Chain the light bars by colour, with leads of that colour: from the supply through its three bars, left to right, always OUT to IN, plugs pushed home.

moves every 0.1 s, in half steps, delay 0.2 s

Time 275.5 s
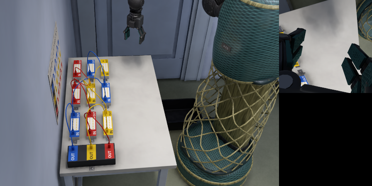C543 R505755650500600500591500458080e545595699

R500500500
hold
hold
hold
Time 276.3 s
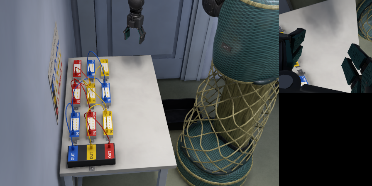C543 R505755650500600500591500458080e545595699

done
